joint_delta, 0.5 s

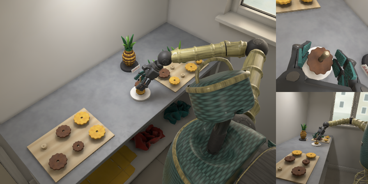R joints 111 69 62 119 -78 -40 -12, 702 -242 878, 35 54 -76, 82 -57 -3, 71. Torso joints 532. Base. Camera -132 499 1997, 51 -45 -73, -66 -75 -1

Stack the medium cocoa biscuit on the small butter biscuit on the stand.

R478494476496475537499498 B500500500
